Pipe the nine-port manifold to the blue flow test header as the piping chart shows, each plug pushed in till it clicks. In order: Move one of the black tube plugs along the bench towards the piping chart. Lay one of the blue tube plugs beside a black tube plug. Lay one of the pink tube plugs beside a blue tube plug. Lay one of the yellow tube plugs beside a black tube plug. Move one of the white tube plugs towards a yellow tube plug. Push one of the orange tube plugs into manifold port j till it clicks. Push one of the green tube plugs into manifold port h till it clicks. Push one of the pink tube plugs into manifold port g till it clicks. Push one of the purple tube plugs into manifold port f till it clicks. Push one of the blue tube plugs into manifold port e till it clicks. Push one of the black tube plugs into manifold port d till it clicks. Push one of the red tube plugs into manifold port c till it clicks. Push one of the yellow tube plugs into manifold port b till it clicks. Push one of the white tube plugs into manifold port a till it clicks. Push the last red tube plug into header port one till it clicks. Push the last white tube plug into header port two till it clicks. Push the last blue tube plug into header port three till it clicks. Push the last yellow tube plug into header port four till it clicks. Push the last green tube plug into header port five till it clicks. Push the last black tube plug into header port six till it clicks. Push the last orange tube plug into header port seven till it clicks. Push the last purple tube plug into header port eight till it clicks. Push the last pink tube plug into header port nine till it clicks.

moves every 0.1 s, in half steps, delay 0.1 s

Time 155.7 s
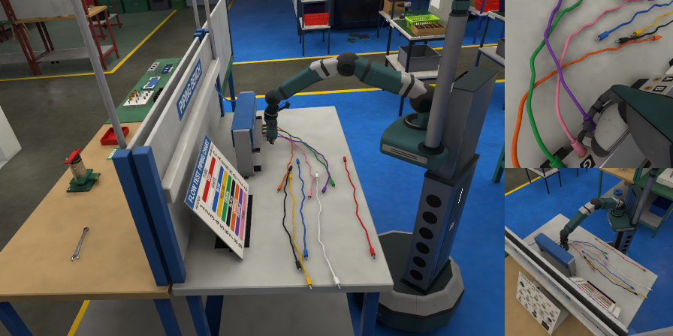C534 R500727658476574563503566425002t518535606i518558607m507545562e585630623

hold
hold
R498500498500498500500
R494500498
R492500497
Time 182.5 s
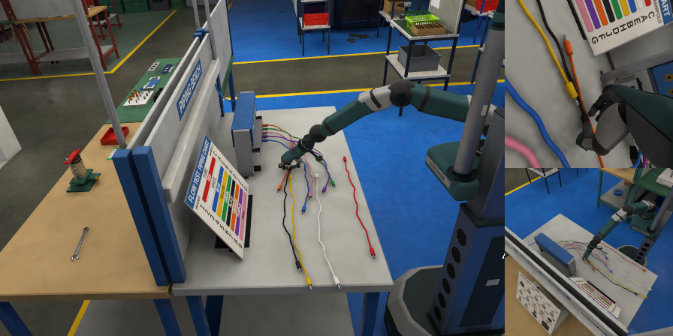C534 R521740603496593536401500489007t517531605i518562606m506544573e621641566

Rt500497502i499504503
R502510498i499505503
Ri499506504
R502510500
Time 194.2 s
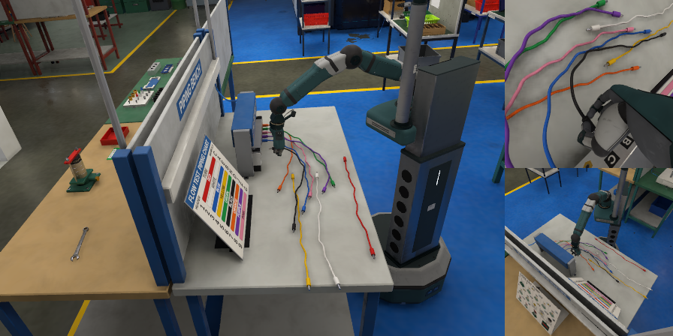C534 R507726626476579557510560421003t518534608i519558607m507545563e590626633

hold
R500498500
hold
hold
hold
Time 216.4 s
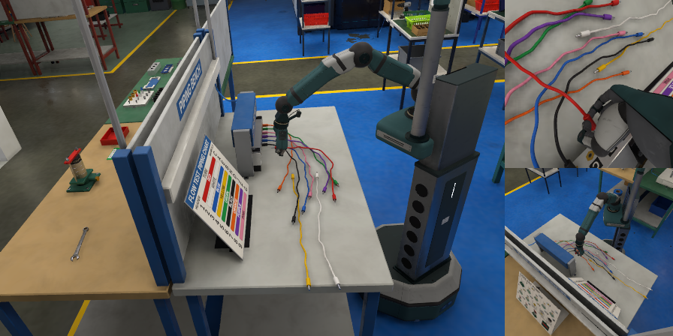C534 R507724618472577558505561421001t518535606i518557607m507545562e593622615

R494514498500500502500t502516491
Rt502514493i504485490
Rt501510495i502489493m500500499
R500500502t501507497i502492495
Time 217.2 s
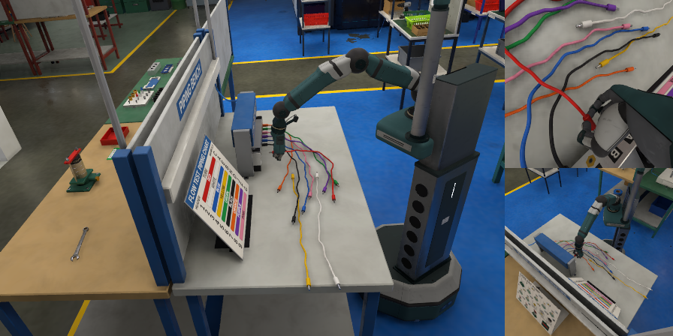C534 R505726621472576558506562422002t518534606i519557608m507545562e591626616

R475500544500500494500
R474500530500500496500
R479500515
R488498503500500500500
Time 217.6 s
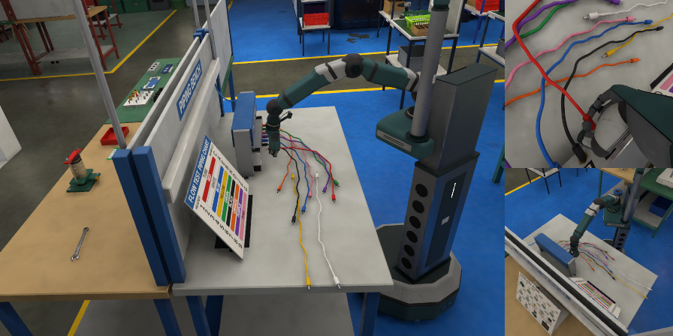C534 R500726628475577559508562422002t518534606i519557608m507545562e588632619

R496498500
hold
hold
hold
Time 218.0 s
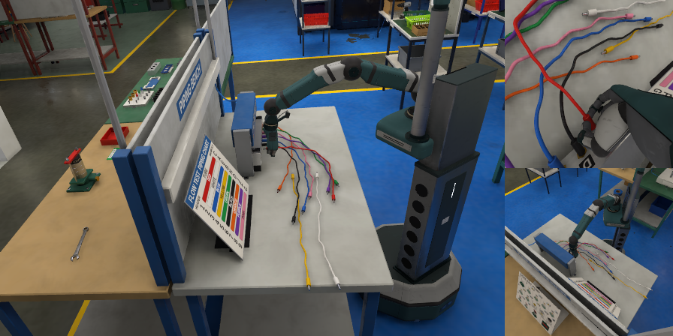C534 R499726628475577559508562422002t518534606i519557608m507545562e588633619

R500498500
R498496500
R494496500
R492500499
R492502499500502504500
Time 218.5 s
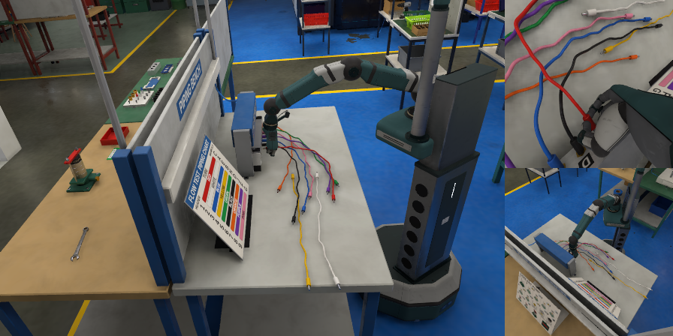C534 R498726628475577559508562422002t518534606i519557608m507545562e587634619

R494504500499502512500
R496502502499502512500
R494500502500500506500
R490498499
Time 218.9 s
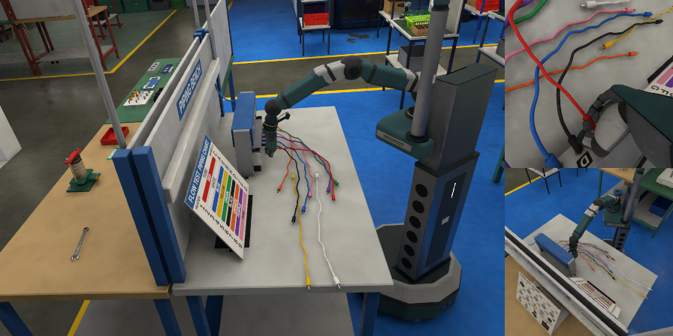C534 R497727628471575559503562422002t518534606i519557607m507545562e588632619

R490500499
R492498499t501509496i501490494
Rt501511495i502488493
R496500502t501513494i502487492
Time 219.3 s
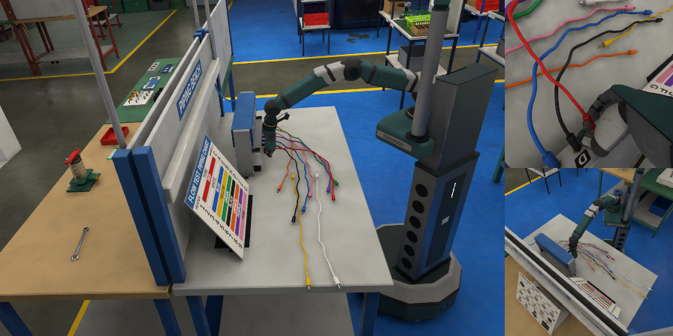C534 R495726628470575559503562422002t519534606i518558607m507545562e588634619

Rt501515493i503485490
Rt502517491i504483488
hold
Rt502518490i503482487
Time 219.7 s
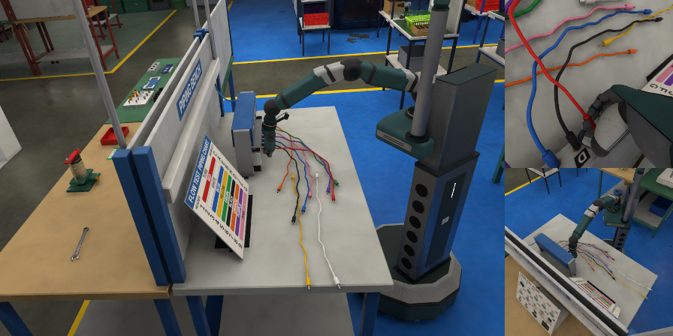C534 R495727628470575559503562422002t518535606i519557607m507545562e588634619

R494496502
R490496501
R488498501
R486498501
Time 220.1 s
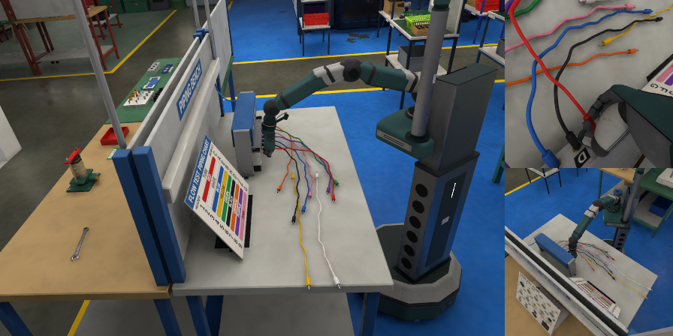C534 R494727628471575559503562422001t519535605i519558607m507545562e587635619

R486496503
R484496503
R482496503
R480496501t500516492
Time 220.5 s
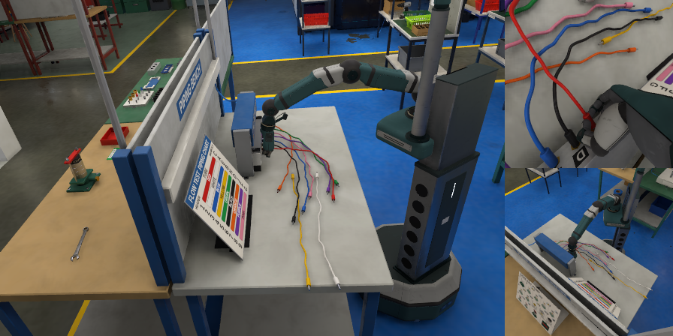C534 R493727628471575559504562422001t520536605i519558607m507545562e586637619

hold
Rt500517490i503482488
hold
hold
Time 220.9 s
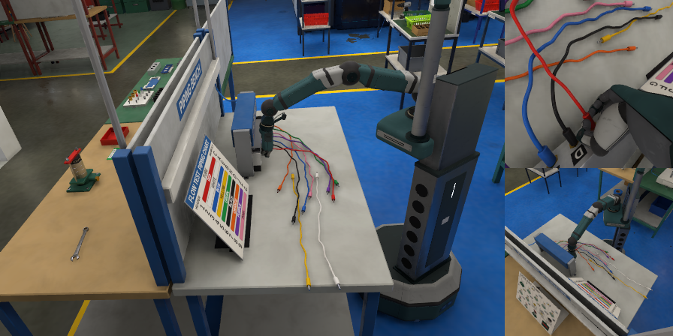C534 R492727628471575559504562422001t520536605i519558607m507545562e586638619

R492496501t500512493i502487492
R496494500t500504498i501496498
R503482490t500499500i500501500
R511464479500498500500t500496500i500503500
R528438472500496500500t499494500i499505499
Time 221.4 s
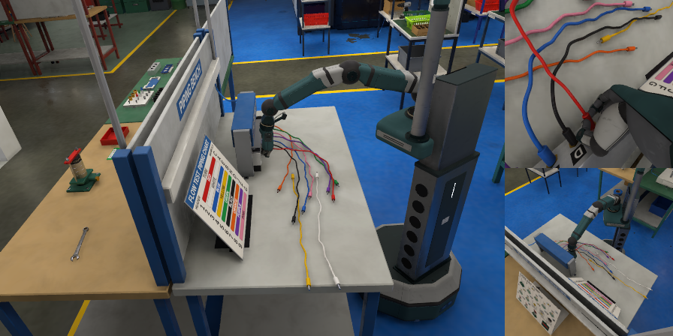C534 R493725627470575559503562422002t521535605i519560608m507545563e588634618

R542424473500498502500t498491502i499509500m500499505
R538440470495510508500t498493502i499507500m500499506
R528468468491524511500t498496501i499504500m500500506
R518488467489530515500m500500506
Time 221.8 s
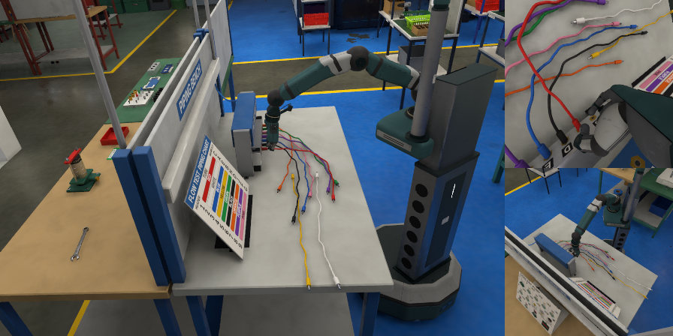C534 R500712621469575558498561421015t519526607i518568608m507544567e595619616

R514496467487532517500m500500505
R514498467487530517500t499500500m500499504
R514498467485530517500
R514500467483530515500
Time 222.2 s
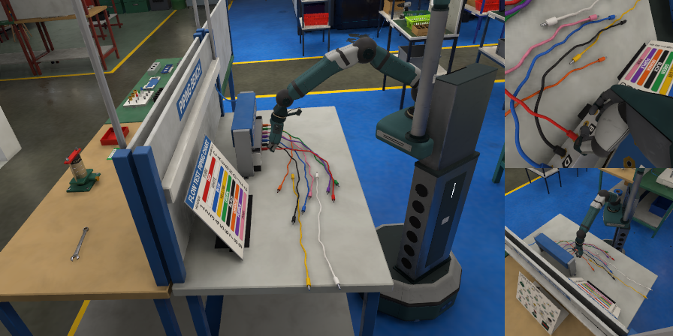C534 R503711614473577558473551419015t517526606i517568607m507544573e600612614

R514500467483528515500
R514498467481528517500
R516500469481528517500
R516498471479526515500
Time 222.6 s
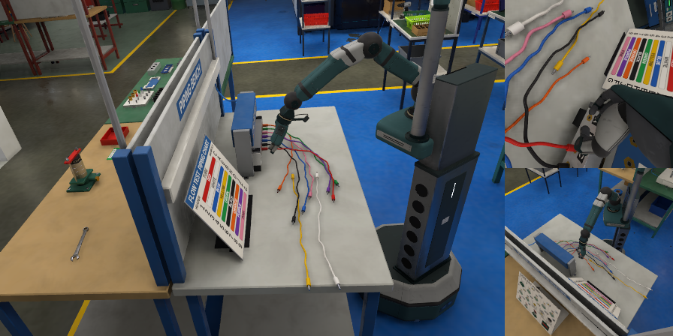C534 R506711608475581553451536421015t517526606i517568607m507543574e604608612

R516500471479526515500
R516498471477526515500
R518500473477524515500
R518498475477522513500
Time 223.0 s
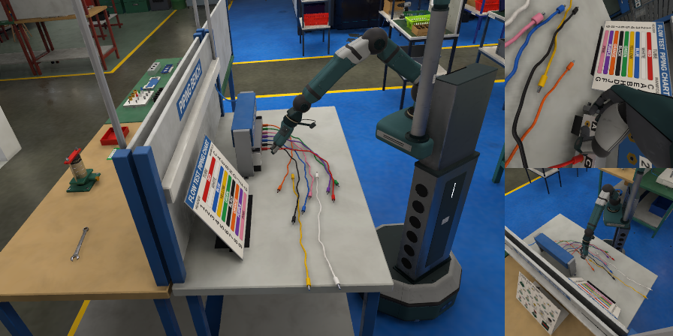C534 R509711601476586544433518428015t517526606i517568607m507543574e608604611

R516500477479520511500
R511500481481516509500
R509500485486512507500
R507500490492506505500
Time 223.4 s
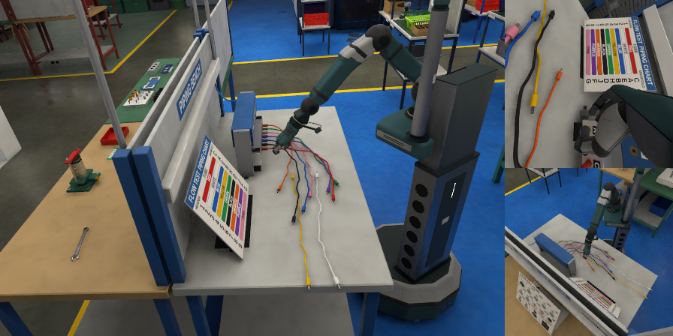C534 R512712597474590535423503436015t517526606i517568607m507543574e610602610

hold
hold
hold
B498500498
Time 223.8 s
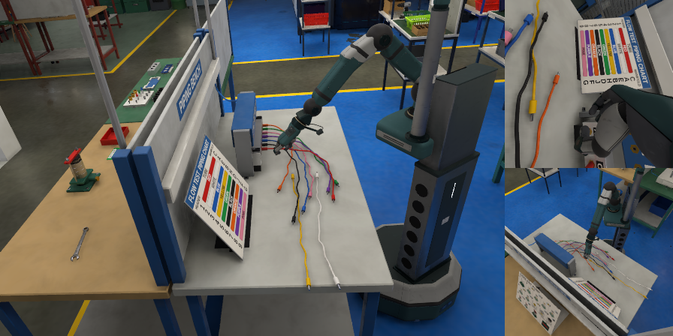C534 R513711596473591533422500437015t517526606i517568607m507543574e610602610

B491500493
B481500486
B470501478
R502498500500502500500 B461501471
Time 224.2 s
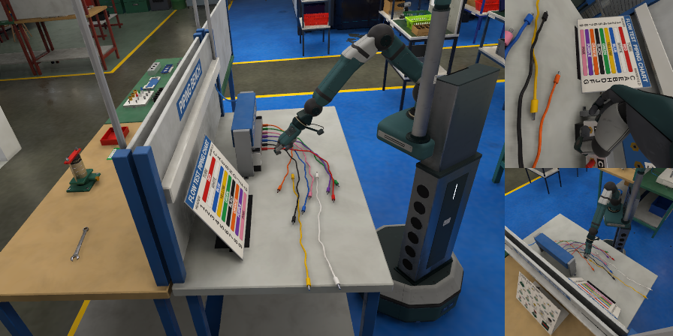C534 R515712596474591534420500439015t517526606i517568607m507543574e614602606

B452501465
B445502460
B439503453
B435503450
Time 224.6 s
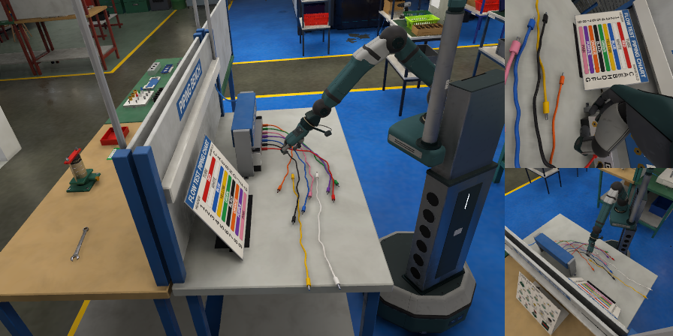C534 R524711595478591536414500449015t517526606i517568607m507543574e624602594

R500500502 B431503449
B429503448
B428503447
B430503448
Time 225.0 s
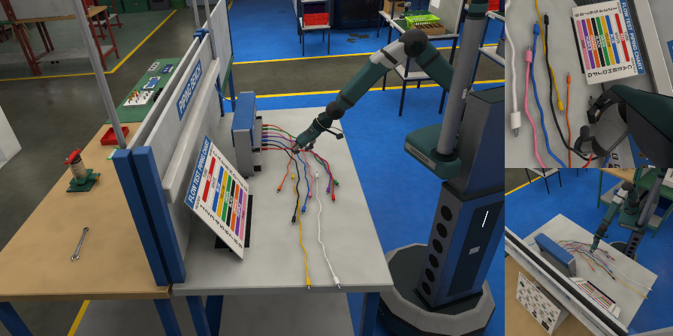C534 R537711592484591539407500462015t517526606i517568607m507543574e636602575

B434503450
B439503454
B444503459
R500500500 B451502465
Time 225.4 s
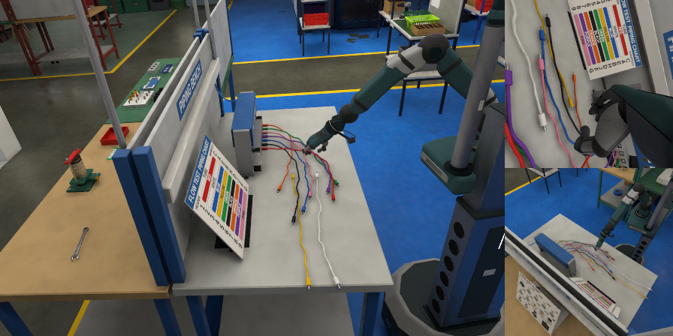C534 R549711588490591541403500476015t517526606i517568607m507543574e644602558

B460502472
B470501478
B480501486
R500500500 B490501493
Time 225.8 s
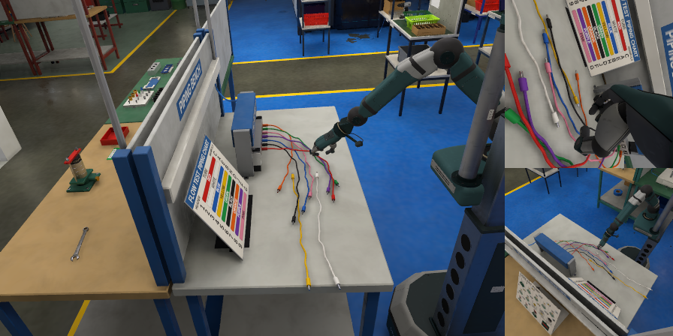C534 R555711584493591542401500484015t517526606i517568607m507543574e647602548

hold
hold
hold
hold
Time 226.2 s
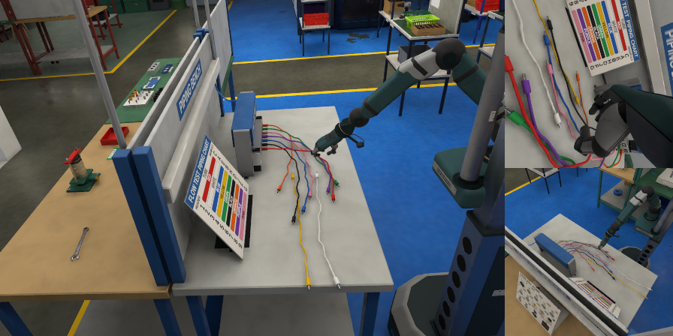C534 R555711583493591542401500485015t517526606i517568607m507543574e647602547

R482500505500500500500 B500500500
R461500513
R436502522
R420500527
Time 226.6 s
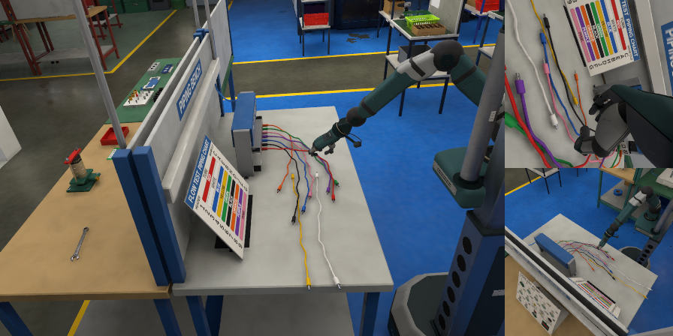C534 R550711585493591541401500485015t517526606i517568607m507543574e643606549

R412504528
R412512528
R422536523502498500500
R437556518
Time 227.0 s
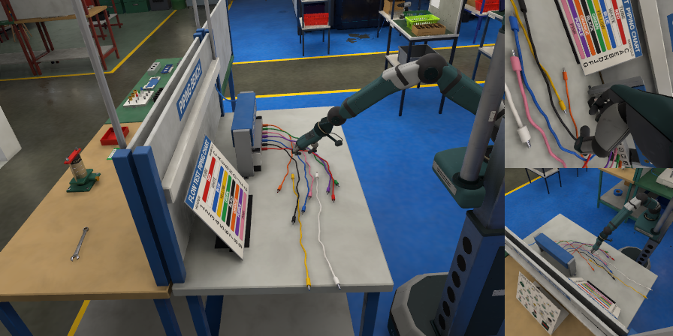C534 R532713591494591541401500484015t517526606i517568607m507543574e633620552

R459568511
R480566505
R494554502
R500538500
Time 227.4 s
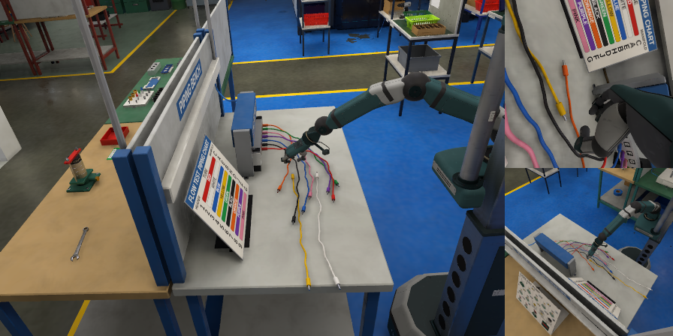C534 R525725593494591541401501484015t517526606i517568607m507543574e627631554

R500520500
hold
hold
hold
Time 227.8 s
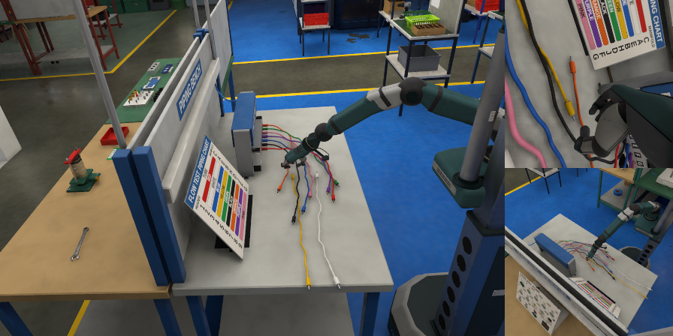C534 R524731593493591542401500484015t517526606i517568607m507543574e626634554

hold
R497508486500498500500t500505500i500495500
R494516474500496500500
R490520465500496500500t500503500i500498500
R490518467500496500500t501503498i501497498m500500499
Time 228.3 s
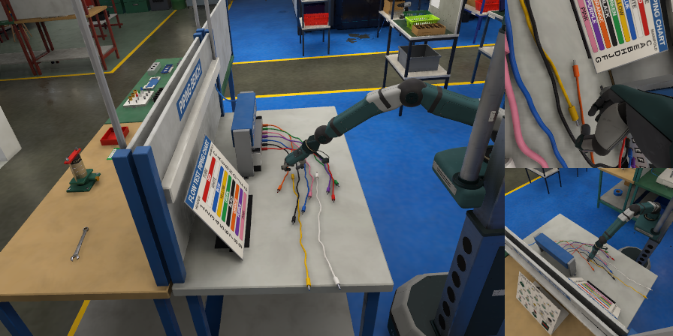C534 R523733589492591541402500481009t517530607i518564608m507543574e625636553

R495524480t500501500i500499500m500500501
R499530492t500501499i500496499m500500499
R500528498t500500501i500500501m500500501
R500520498t501503499i501497499m500500499
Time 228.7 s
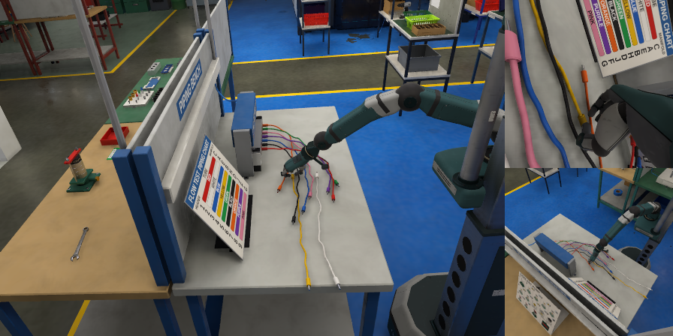C534 R522739586492591541402500480006t517531606i518562607m507543573e623639552

R500512498t500499501i500501501m500500501
R500506500
hold
R502502500500500500500
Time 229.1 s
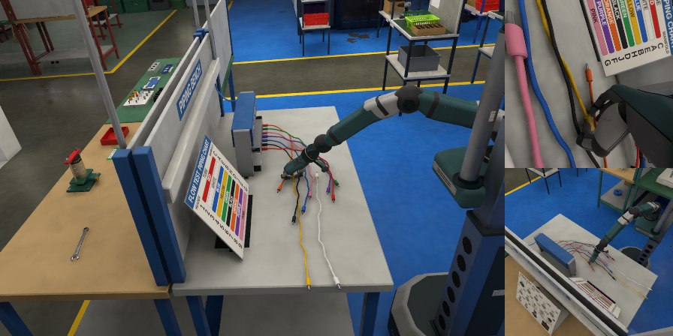C534 R522740586492591541402500480007t518531606i518563608m507543574e623641552

hold
hold
R500502500t500504500i500495500
hold
R500504500i500495500
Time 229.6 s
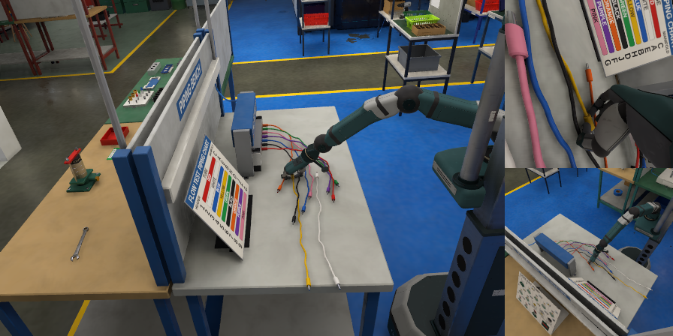C534 R522740586492591541402500480006t517532606i518562608m507543574e623640552

Rt501500499i500499499
Rt501503498i501496498m500500498
Rt501506497i501494497m500500497
Rt501507497i501493497m500500497
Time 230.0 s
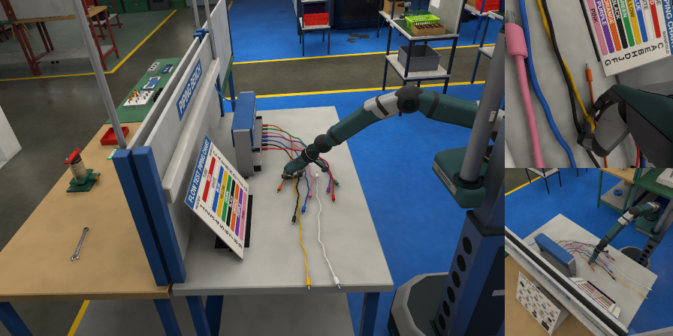C534 R522740586492591541402500480003t517533606i518559607m507543573e623641552

Rm500500497
R500504500t501507497m500500497
Rm500500497
Rm500500497
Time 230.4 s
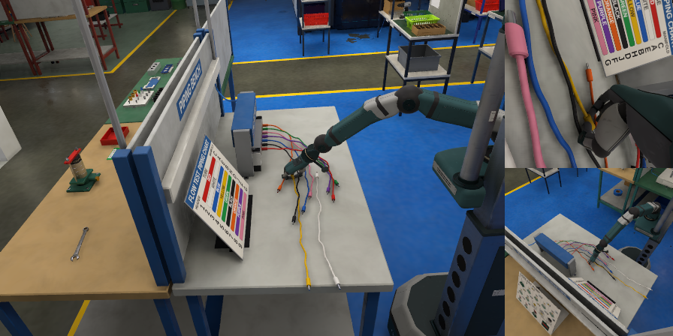C534 R522740586492591541402500480002t517534606i518558607m507543568e623641552

hold
Rm500500497
R500500500t502509496i502492496m500500497
R500482500t503516492i503486493m500501498
R500458500t504520488i504482489m500501499
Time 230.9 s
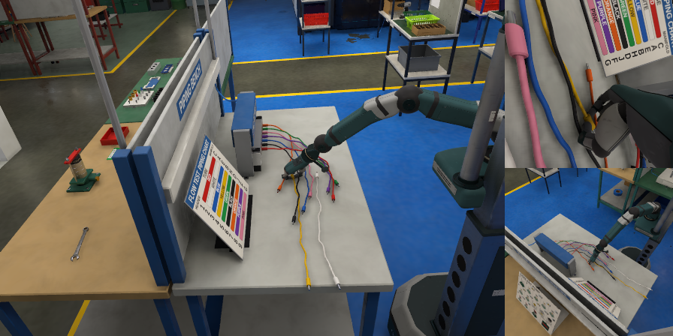C534 R522740586492591541402500480002t517534606i519558607m507544565e623640552

R506428498t502516491i503485492m500501498
R514410495t501512494i502489494
R529404490t501510495i502491495m500501498
R547412485
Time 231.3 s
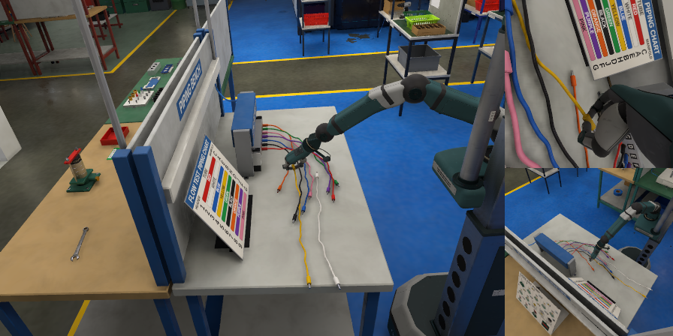C534 R525723585491591541402500480002t517534607i518557608m507545563e629626550

R570432479t501513493i502489493
R586452474t502515492i503487492
R590472472t502516491i503485491
R584488471t503518489i504484489m500500501
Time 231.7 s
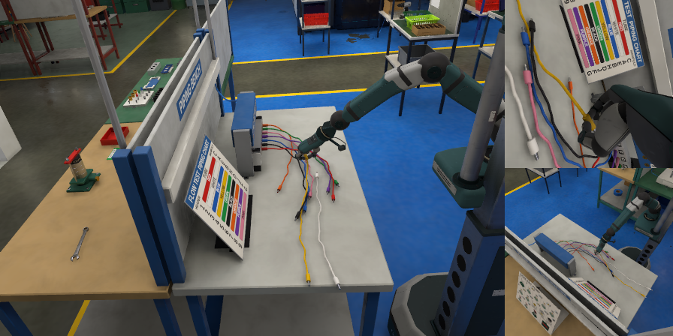C534 R541712580491591541402499480002t517534607i518557608m507545562e640608547

R572498477t503520487i504482488
R555500482
R533500490
Rt502517490i503485491m500500499
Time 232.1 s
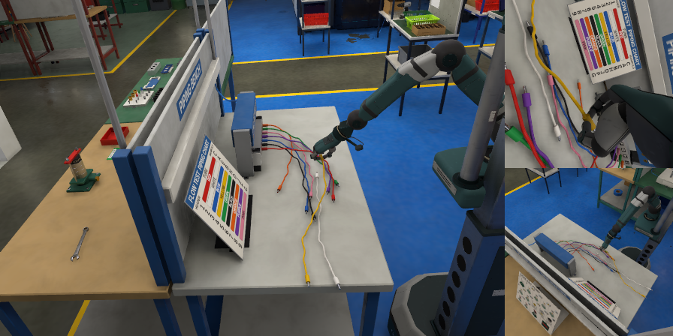C534 R553711576491591541402500480002t518534606i519557608m507545563e646602544

Rt501512493i502489493m500500498
Rt501509495i502492495m500500499
R500500500
B504500503
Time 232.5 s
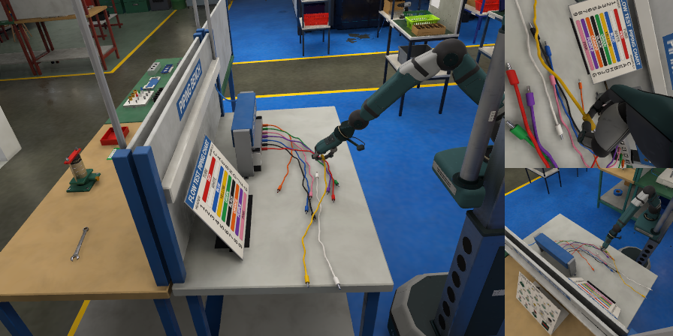C534 R553711576492591541402500480002t518534606i519558608m507545562e646602544

B512500507
B521500513
B531500519
B539501525
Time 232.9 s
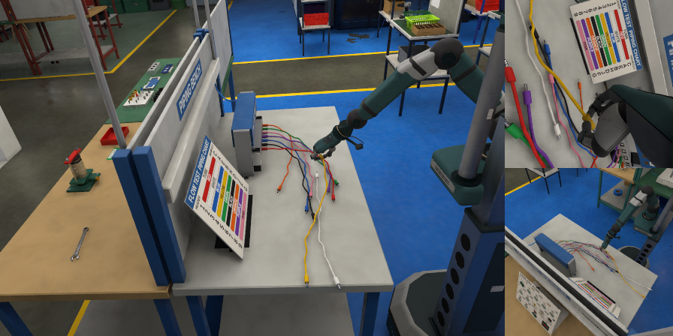C534 R551711579490591541403500477002t518534606i520557607m507545562e645602551

R500500500 B547501530
B554502533
R500500500 B560502536
B565502540
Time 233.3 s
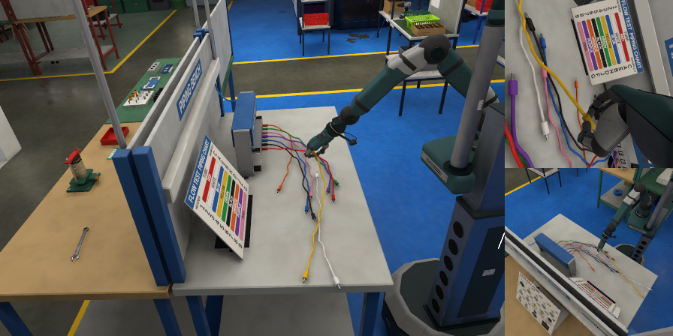C534 R544711586486591540406500467002t518534606i520557607m507545562e640602567

B568502542
R500500498 B571503545
B572503546
B573503545
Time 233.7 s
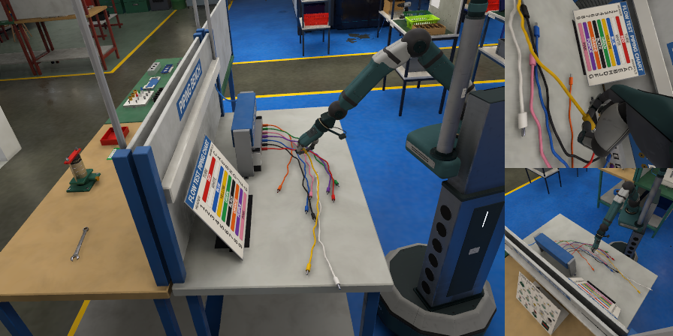C534 R533711594481591537411500455002t518534606i520557607m507545562e632602587

B571503543
B568503542
B564503540
B559502536
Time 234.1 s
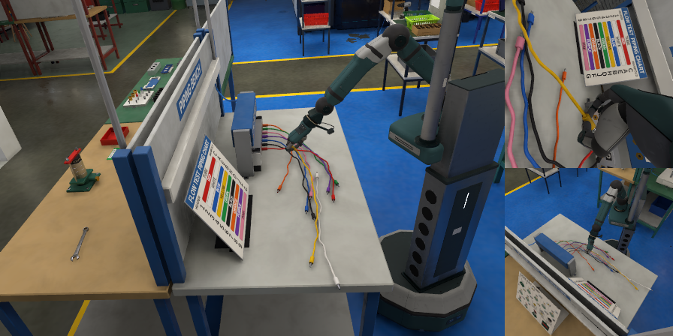C534 R523711600477591535416500446002t518534606i520557607m507545562e623602603

B552502532
R500500500 B545501527
B538501523
B529501518
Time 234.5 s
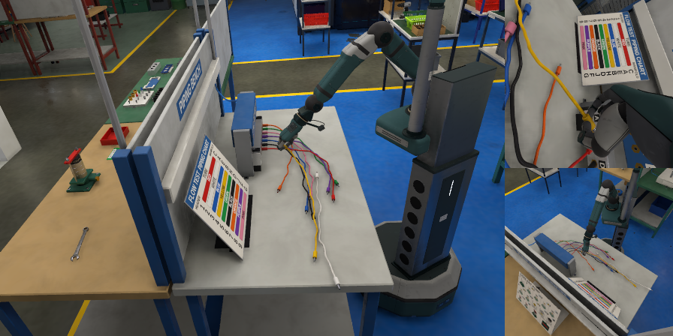C534 R514712605474591533422500438002t518534606i520557607m507545562e611602619

R500498500 B519501513
R502498498 B510501505
hold
hold
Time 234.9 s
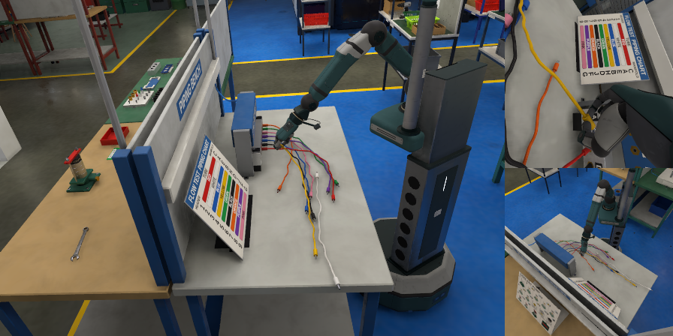C534 R512711607473591532423500436002t518534606i520557607m507545562e609602623

hold
hold
hold
R500500500504496498500 B500500500
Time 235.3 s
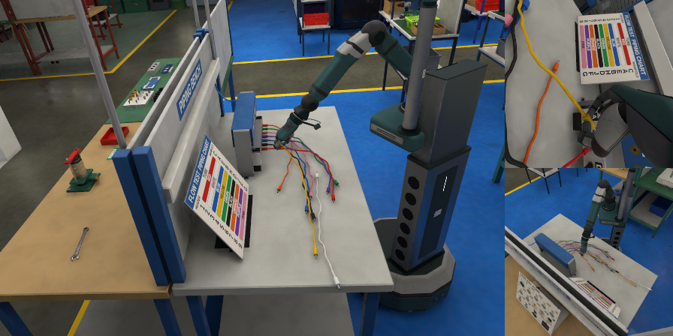C534 R512711607473591532423500436002t518534606i520558607m507545562e609602623

R500500498510490495500
R500502498515484491500
R500502498519480489500
R500502496521476487500
